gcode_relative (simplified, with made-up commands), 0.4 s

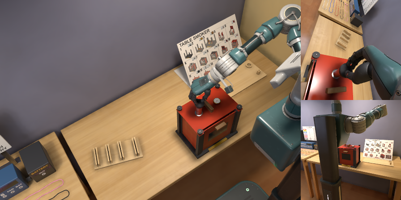R 401 120 335, 2 1 -100, 40 92 1, 9, tips 15 34 124, 23 60 125, 6 57 123, -10 40 66, -22 39 60. Base. Camera -213 666 1477, 53 -26 -81, -54 -84 -9

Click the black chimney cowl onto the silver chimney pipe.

G91 G1 X0.7 Y0.6 Z-0.5 A0.0 B0.0 C0.0 S16.9
M100 (thumb) 0.5 -1.2 0.2
M100 (middle) 0.8 4.4 2.6
